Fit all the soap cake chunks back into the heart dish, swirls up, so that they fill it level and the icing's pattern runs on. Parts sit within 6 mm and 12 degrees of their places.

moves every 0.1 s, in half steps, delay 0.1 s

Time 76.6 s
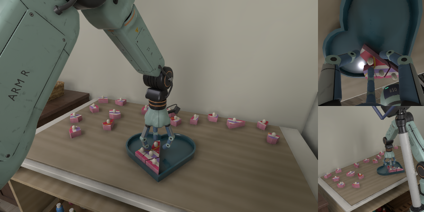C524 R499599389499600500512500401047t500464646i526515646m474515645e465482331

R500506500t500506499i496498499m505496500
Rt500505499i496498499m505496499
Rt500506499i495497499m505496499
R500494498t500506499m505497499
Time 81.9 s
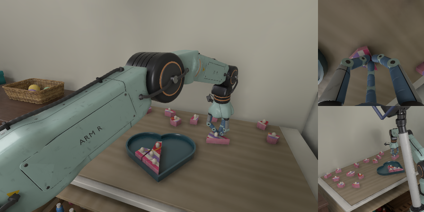C524 R563600413510599510597492478006t500489647i509505646m491506647e498524345

R489486489t500487501i509505500m491505500
R498474498496498503500t500489500i508505500m492504500
R500474500498482502500t500497499
R498486498498462500500
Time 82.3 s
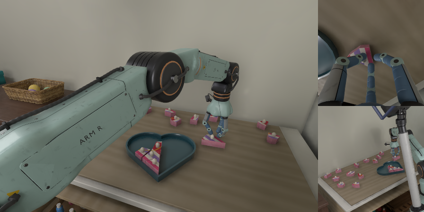C524 R560596409503600503598497481025t500477647i517509646m483510646e498525345

R495492495496448500500
R493496493496438500500t500501500
R495498493498434500500t500501500
R495498493498434502500
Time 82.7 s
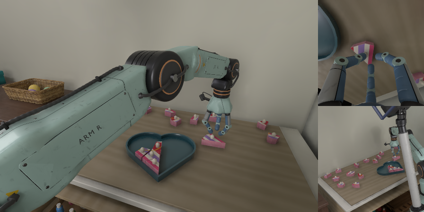C524 R559595408503600502599497516026t500479647i518510646m482510647e497523344

R495500495496436501500
R495502495496442500500
R497500496498454500500
R498498498500466502500
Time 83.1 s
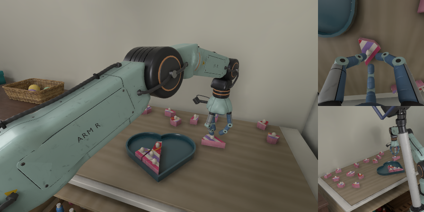C524 R558595407502600501580498560025t500479647i518510646m482510647e497521344

R498500498500480502500
hold
R500500500500498500500
hold
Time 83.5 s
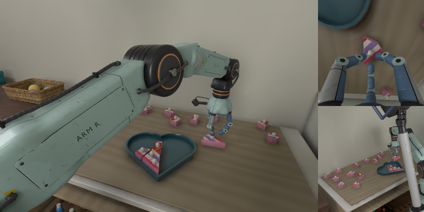C524 R558595406501600501568498573025t500479647i518510646m482510647e497521344

R500500500
hold
hold
R494500499
R488502499500498502500
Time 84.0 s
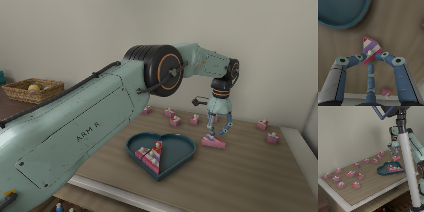C524 R558595406501600501568498573025t500479647i518510646m482510647e497521344

R490502499
hold
R498500502
hold
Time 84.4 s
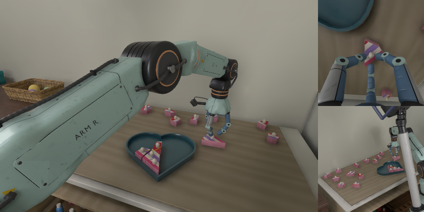C524 R556595406500600501567499574025t500479647i518510646m482510647e496519344

hold
hold
R500518500502500500500
R498532500
R498530500t500505498i494497497m506497497
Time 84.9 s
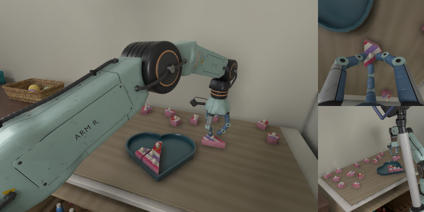C524 R556597406500600501567499574025t500479647i518510646m482510647e496519344

R500522502t500502500i498499500m502499500
R500512502t500505498i493496497m507496497
Rt500510496i487493494m513493494
Rt500518491i478487485m522487485
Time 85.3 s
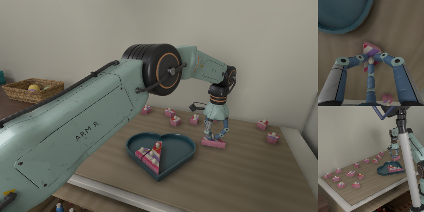C524 R555601406500600501567499574015t500484645i513508645m487508645e496520344

Rt500518490i477487484m524487483
R500504500t500515491
hold
Rt500514492i478489485
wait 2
R500480500
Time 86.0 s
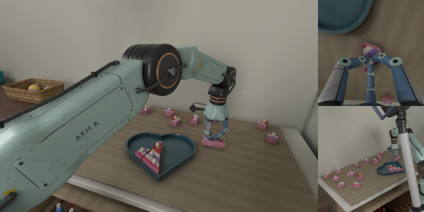C524 R556601406500600502567498574008t500488643i511505643m489506643e496520344

R495460495500506500500
R465458475500528500500
R433470453500552502500
R415482441500564502500
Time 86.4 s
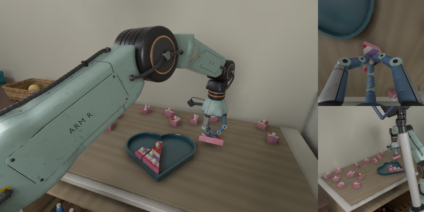C524 R551595403500600502577499563008t500488643i511505643m489506643e493513342

R411494436500570502500
R411500436498570502500
R411500438498570502500i477490485m523489485
R411498438498570502500
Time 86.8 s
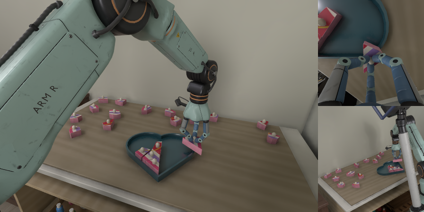C524 R532593389501600502599499516008t500488643i511505643m489506643e480491333

R411496436500570504500
R422492444500562504500
R431488453498556502500
R450490465498542502500
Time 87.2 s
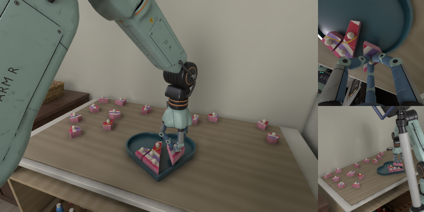C524 R514592376500600502594501467008t500488643i511505644m489506644e468478324

R467496476498526502500
R485502488498512502500
R494504497
hold
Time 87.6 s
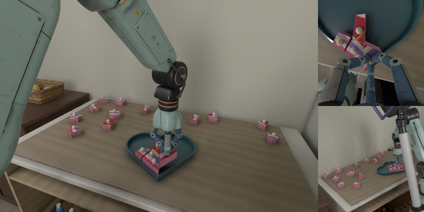C524 R507592372500600501587501451008t500488643i511505644m489506644e463474319

hold
hold
R504500500498498498500
R506502501497498496500i477491484m523490484
R504504500
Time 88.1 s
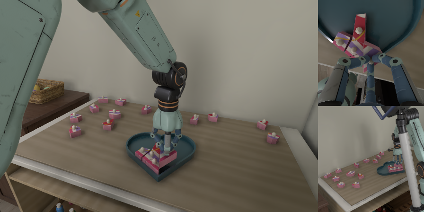C524 R508592372500600500587500451008t500488643i511505644m489506644e464475320

R502506500
R500508500
R500510500
hold
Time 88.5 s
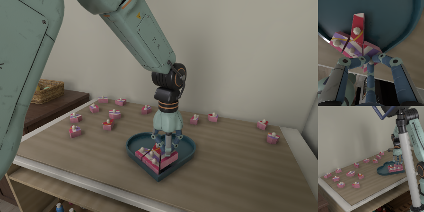C524 R508593372501600499587498451008t500489643i511506644m489506644e464475321

R500502500
hold
hold
hold
R498510500498500498500
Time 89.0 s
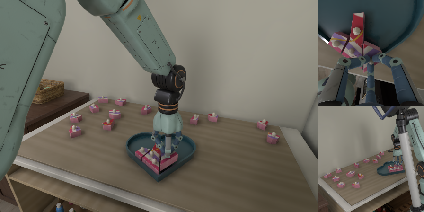C524 R508594372501600499587498451008t500489643i511506644m489506644e464475321

R498520498497500496500
R497520496i476491484m524490484
R495514491
R495510491
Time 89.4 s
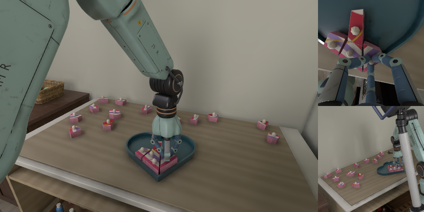C524 R508598371503600498587496452008t500489643i511506644m489506644e465476322

R497508494498500500500
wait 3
Rt500507497i487495493m513495493
Rt500501500i499500500m501500500
Rt500498500i502501500m498501500
Rt500496500i503502500m497502500
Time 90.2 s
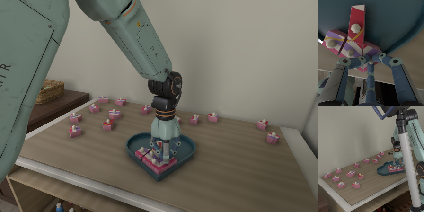C524 R507599370504600497587496452009t500488643i512506644m488506644e465477323

Rt500488501i510507501m490506501
Rt500481503i515510502m484510502
Rt500478503i517511502m483511502
Rt500480503i515510502m485509501
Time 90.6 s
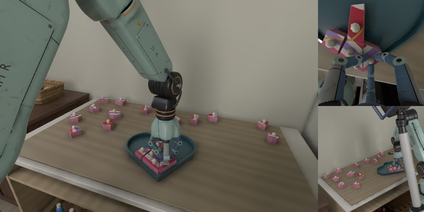C524 R507599370504600497587495452027t500479643i519511644m480511645e465476322

R500504500t500483503i511507502m490506501
Rt500486503i506504501m500500501
Ri497498500m505497500
Rt500490503i494496500
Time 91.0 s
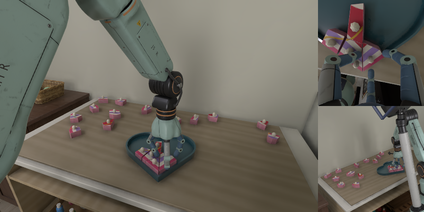C524 R507598370503600497587496452059t500466645i534520647m466520647e465476322

Rt500491503i494496500
Rt500492503
Rt500493503
Rt500494503
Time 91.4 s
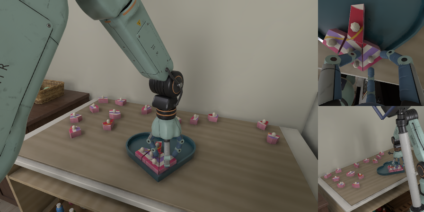C524 R507598370503600498587496452051t500464647i528516647m472516646e465476322

Rt500495503
Rt500495502
Rt500496502
Rt500496502
Rt500497502
hold
R500508500t500497501
R500506498t500497501
R500496498t500498500
R500478500
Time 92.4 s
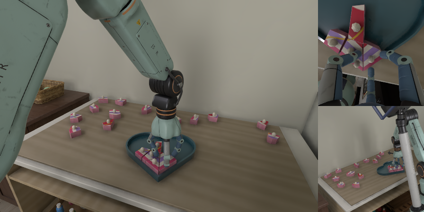C524 R507598370503600498587497452050t500465648i528516647m472516646e465476322

R508470517502498496500t500515499i489494500m510494500
R523476545507492495500
R537486575511488491500t500515499i489494500m510494500
R548494597513484490500t500514499i489493499m510494500
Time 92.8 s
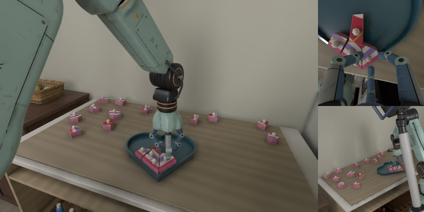C524 R510592377506600501589495455030t500477647i519511647m480512647e465477323

R553498607516482488500t500506499i495497499m510494500
R555500610518482486500t500506500i495497500m504497500
R555500610518480486500t500501500i498499500m502499500
R555500610518480486500t500507497i492496496m507496496
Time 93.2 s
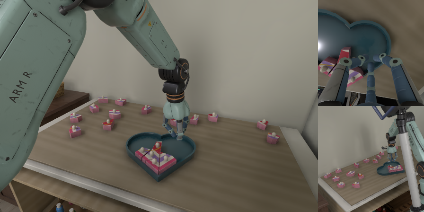C524 R522592400513598513594492466011t500487647i512507647m488507647e471486333

R555502610516482484500t500502500i498499500m502499500
R555502610516482482500t500506497i493496496m508496496
R555502612516482482500t500510495i488493492m512493492
R555500612516482482500t500498501i502501501m498501501
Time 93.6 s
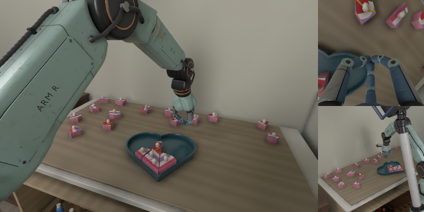C524 R532592421520595524596485477002t500491646i508505645m492505645e475495341

R555502608516484482500
R555502606516484482500i503502503
R547506593514486484500
R534510569509490489500
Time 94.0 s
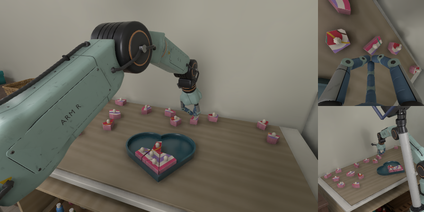C524 R543592446528589537596476487005t500489646i509505646m491505646e481513351

R523510545507492491500
R513506522
R505502509
hold
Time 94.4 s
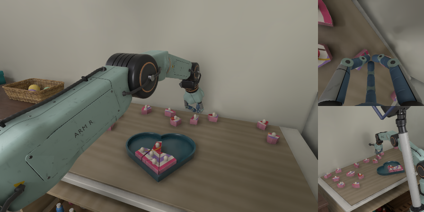C524 R548594456531585543595470491006t500489646i510506647m490505646e484527356

R500500500502500500500
R502500500
hold
hold
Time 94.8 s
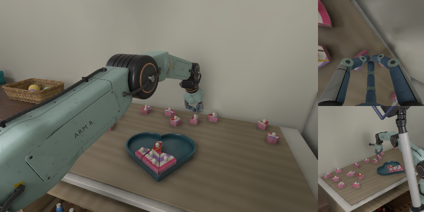C524 R549594457531585544595470491006t500489646i510506647m490505646e484528356

hold
R500502502500500498500
R501506504
R503518504
R503528504
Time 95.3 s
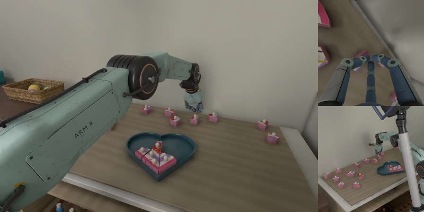C524 R549594457531584544595470491006t500489646i510506647m490505646e484528356

R504526502
R500520500
R492510487496500503500
R483502474489500509500
